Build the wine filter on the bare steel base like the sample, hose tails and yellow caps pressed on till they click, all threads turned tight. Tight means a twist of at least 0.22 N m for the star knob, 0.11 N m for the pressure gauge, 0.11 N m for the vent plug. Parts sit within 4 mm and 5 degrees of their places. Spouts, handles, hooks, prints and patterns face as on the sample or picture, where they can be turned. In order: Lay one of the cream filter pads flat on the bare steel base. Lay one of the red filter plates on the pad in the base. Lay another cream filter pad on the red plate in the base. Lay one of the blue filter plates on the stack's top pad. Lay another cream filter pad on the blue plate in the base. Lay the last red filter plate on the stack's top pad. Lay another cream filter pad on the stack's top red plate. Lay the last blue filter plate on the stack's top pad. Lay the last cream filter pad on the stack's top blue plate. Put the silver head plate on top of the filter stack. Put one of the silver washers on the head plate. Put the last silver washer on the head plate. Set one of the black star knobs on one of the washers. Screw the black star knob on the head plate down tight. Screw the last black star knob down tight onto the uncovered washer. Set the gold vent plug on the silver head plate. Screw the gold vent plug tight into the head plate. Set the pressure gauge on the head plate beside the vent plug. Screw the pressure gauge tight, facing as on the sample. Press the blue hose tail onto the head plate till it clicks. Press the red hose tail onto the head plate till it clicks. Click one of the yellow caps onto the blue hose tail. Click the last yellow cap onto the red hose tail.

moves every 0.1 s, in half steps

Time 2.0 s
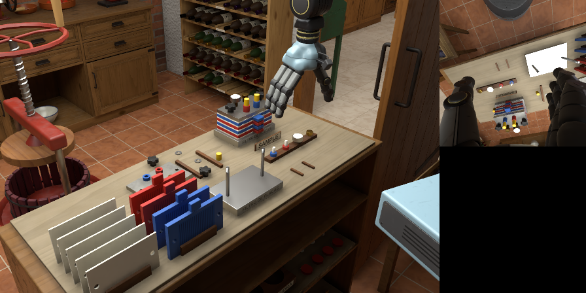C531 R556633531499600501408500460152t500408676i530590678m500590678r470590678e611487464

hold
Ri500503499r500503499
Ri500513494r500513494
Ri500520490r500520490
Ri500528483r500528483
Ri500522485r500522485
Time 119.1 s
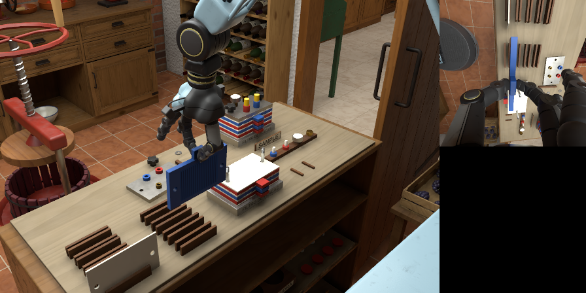C531 R486631465490599511434485574004t500485674i530602673m500512677r470600674e554481411

R559456546525508522500i500495502
R559474548529510524500i500495502r500496501
R559486548529512524500
R561490548529512524500i500496502r500497501
R563492550531512522500
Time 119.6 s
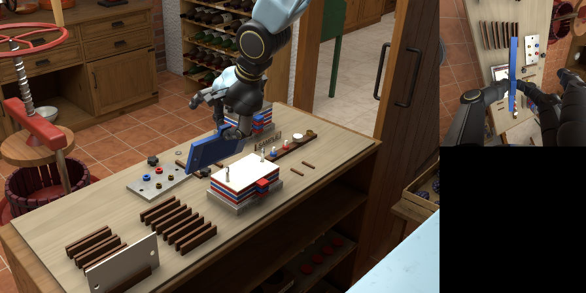C531 R502625479472588538448453571004t500485674i530596676m500512677r470595676e564472400

R561492548531510522500
R559490548531508520500
R563492550531506520500
R561496550533504520500
R557502548533502520500
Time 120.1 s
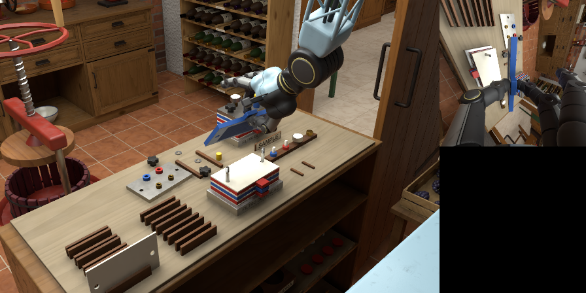C531 R518623493459567563464425556004t500485674i530595676m500513677r470594676e560473399

R548514539531498520500
R538524530531494520500m500447459
R529534524529492520500
R521542517527492520500e491580618
R515546513525492520500e514590627
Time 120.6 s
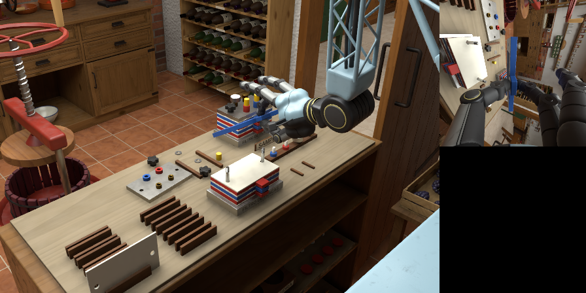C531 R527630500446541574475409532004t500485674i530595676m500513677r470594676e556487423

R511550509523492519500e528596624
R508550504521490519500e535604616
R502550500521490517500e541608609
R502552500519492517500e536610596
R502552500519494517500e527614584
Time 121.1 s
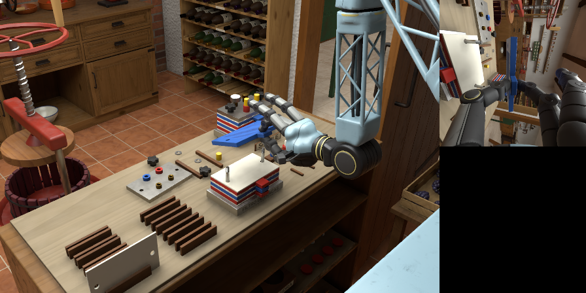C531 R528642501437520575487402515004t500485674i530595676m500513678r470594676e565514452

R500552498519494517500e539618579
R500554498519494517500e542620573
R504554502519496517500e526622560
R500548500515496515500
R498538498511498513500e520586531
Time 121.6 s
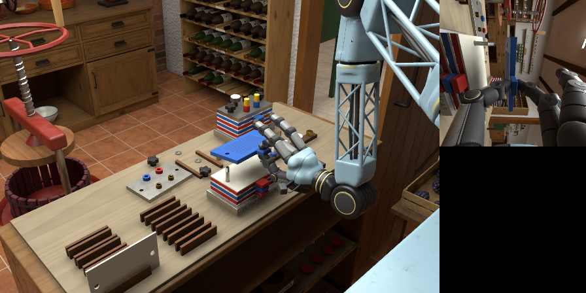C531 R528657501432497574501400497004t500486674i530595676m500513678r470594676e572544469

R500520498507500508500t500533481m500446458e523554519
R502508500504500504500e513524509
hold
hold
R498498498
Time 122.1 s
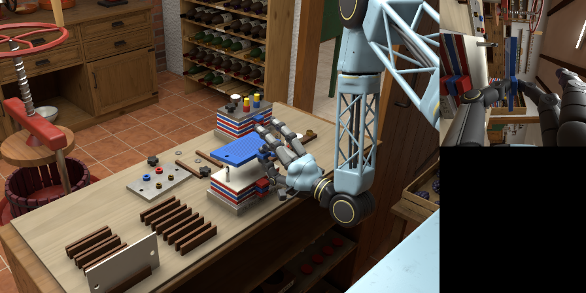C531 R528659501433493574504400495004t500486674i530595676m500513678r470594676e575551472

R500498500
hold
hold
R502510500502500502500e512518507
R500522500e525532512
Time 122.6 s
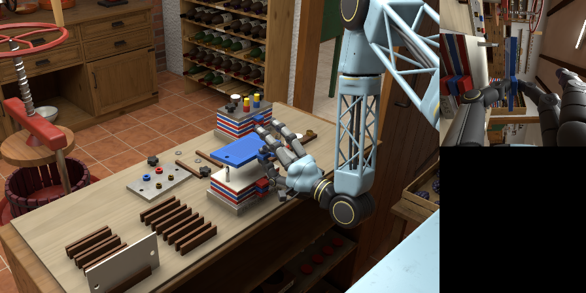C531 R528661501433493574504400494004t500486674i530595676m500513678r470594676e576552472

R502524502502500504500e527538512
R502522502e529530512
R498518498e529524510
R500516498m500446457e528520508
R502514500e528518506
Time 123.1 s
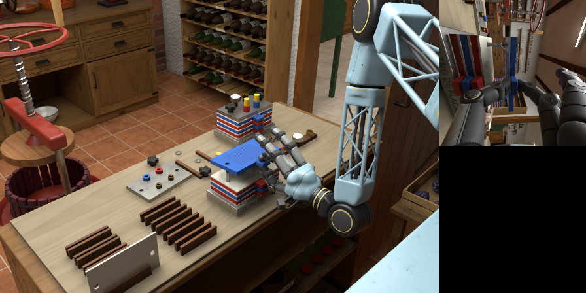C531 R528666501433492574506400494004t500486674i530595676m500513678r470594676e584560475

R502510500e526518504
R502506500e516510503
Re506506500
hold
hold
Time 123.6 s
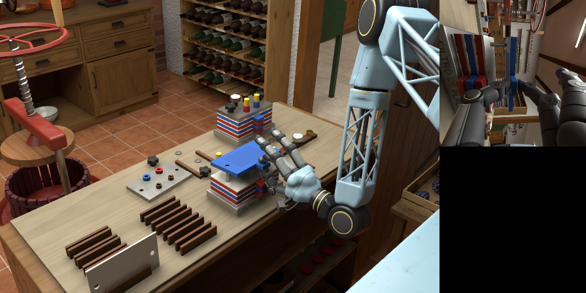C531 R529668501433492574506400494004t500486674i530595676m500513678r470594676e588562475

hold
hold
R500506498
R500512498
R500514500
R500512502
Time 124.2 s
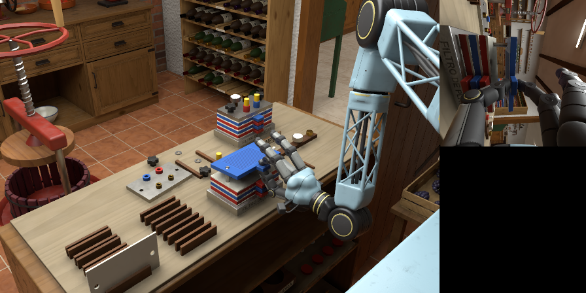C531 R529670501433492574506400494004t500486674i530595676m500513678r470594676e587564475

R500506500500500498500
Rt500533482m500445456
R500500500
hold
Rt500525488m500455470
R500498500498500498500t500509496m500483492
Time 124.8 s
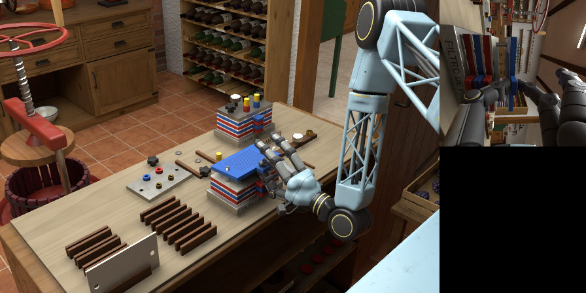C531 R529671501433493574505400494004t500485674i530595676m500513678r470594676e587564475

R500496498496500496500t500499500m500499500
R502494498494500494500m500500499
R502494498493500492500t500499500m500500499
R500496498487500487500m500500499
R500498500483500485500t500499499i500502499m500503500r500502499
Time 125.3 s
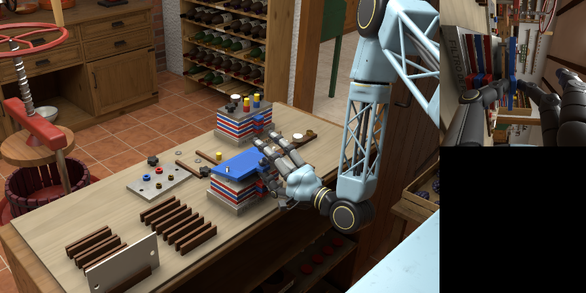C531 R529670501433503574497400502010t500482675i530595676m500515678r470594676e586556474

R500502500479500481500t500498499
R500504500477500479500
R500504498481500481500
R504502494487500487500
R506502492491500491500
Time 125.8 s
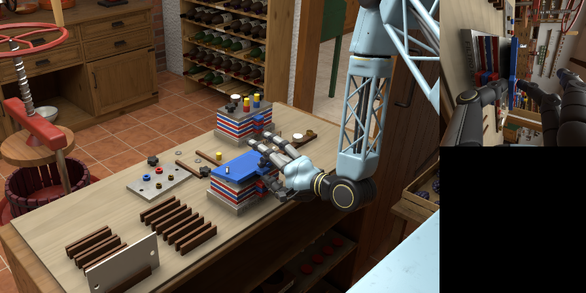C531 R529672500435526571482403518015t500479674i530596676m500518678r470596675e582540469

R511502491494500494500
R511504489
R511506487498500498500
R511506489498500500500
R511504487
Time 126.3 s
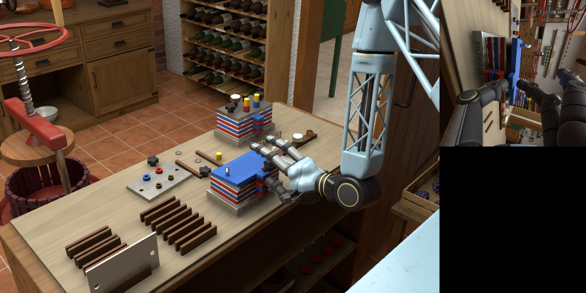C531 R532673497436530570479405522015t500479674i530596676m500518678r470596675e583539468

R513494487498500500500t500502500
R513480487498500498500t500500501i500514492m500502500r500513493
R511470489498500496500i500519489r500517491
R506468492496500496500i500520488m500502500r500521487
R502480496t500499501i500516489r500517489
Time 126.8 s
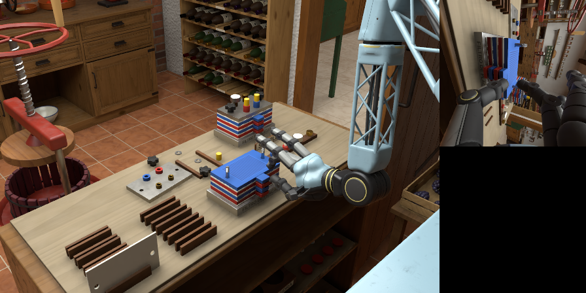C531 R535668494437533570477406524017t500479675i530614666m500519678r470612667e584532465

R502492498t500499501i500510492r500511491
Rt500499501i500506495r500507494
hold
R498498500t500501500i500503497m500498500r500503498
R494490498496500496500i500501499m500496499r500501500
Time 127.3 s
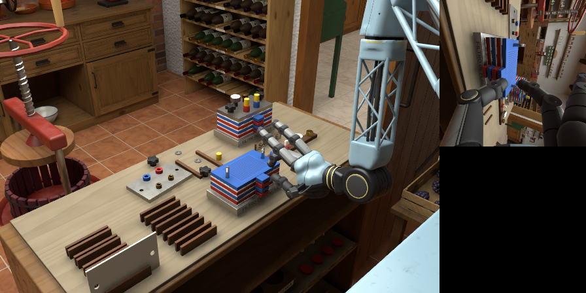C531 R535667494437534570477406524018t500478676i530624658m500520678r470624657e584530465

R487482491493498492500t500506498i500498501m500490496r500496504
R469478478487494487500t500501500i500501499m500498500r500499500
R454480467483492483500m500502501
R439484458479488479500m500505502r500502498
R431490450477486477500r500505496
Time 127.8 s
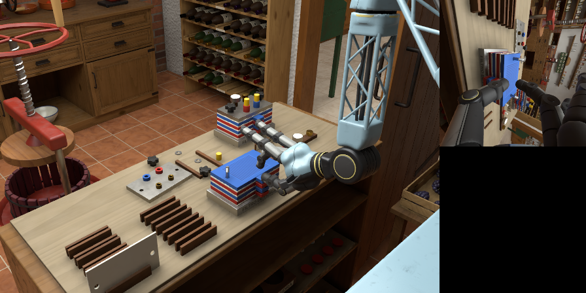C531 R525663487438550560463413534013t500480675i530625657m500517678r470620661e575513454

R427494447480484475500
R423498445480482475500
R421498445480482475500r500501499
R419498445480484473500
R417498443480488471500
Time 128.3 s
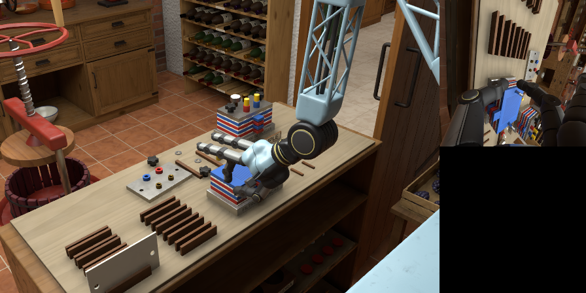C531 R504663472445573539440432542015t500480676i530625657m500518678r470625657e559498437

R416500441480492471500
R425500445484498475500e440476442
R435500454485504477500e437484444
R441500458485506479500
R443500458487508481500
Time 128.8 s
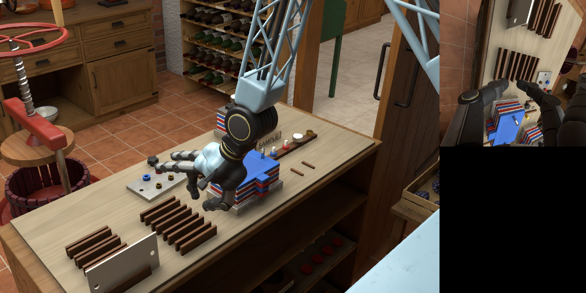C531 R486663459461588526427453550015t500480676i530625657m500518678r470625657e541492420

R444500460489510481500
R446500463489510481500
R442500460487512481500
R443500458485514481500e441512446
R435500454483514481500
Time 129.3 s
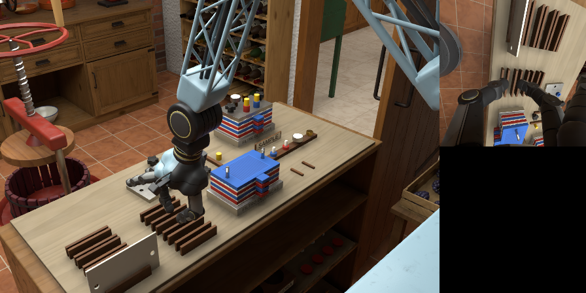C531 R469663446480597516427475563015t500480676i530625657m500518678r470625657e523494404

R429502451481516479500
R425502449481514479500
R431502452481510479500
R444502462485506483500
R461502476489502489500
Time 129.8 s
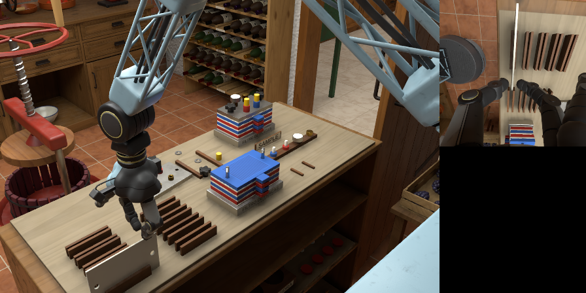C531 R451664433500600500432500573015t500480676i530625657m500518678r470625657e509503397

R477502485492500496500
hold
R498500498
R502500500500500500500
hold
